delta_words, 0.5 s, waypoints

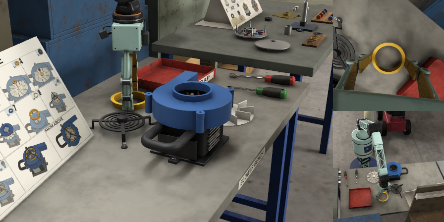R -110 578 1428, 0 100 -1, 5 1 100, 120. Base. Camera 603, 0 40 92, 100 0 0

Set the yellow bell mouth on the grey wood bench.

R down 3 near 1 tipaway 0 open 22 B500500500
